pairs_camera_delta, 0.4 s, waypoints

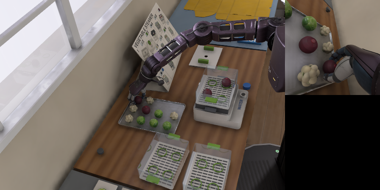R -21 22 1505, 4 62 78, -86 42 -29, 37, tips 12 14 105, 20 64 106, 5 64 105, -8 34 55, -18 33 50. Base. Camera 1057, -13 -73 -67

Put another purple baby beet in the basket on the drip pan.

position x=+0 y=+0 z=+0 grip=-17 thumb thumb_x=+1 thumb_y=+9 thumb_z=-2 index index_x=-1 index_y=-6 index_z=-1 middle middle_x=+0 middle_y=-6 middle_z=-1 ring ring_x=+0 ring_y=+0 ring_z=-2 little little_x=+1 little_y=+0 little_z=-1
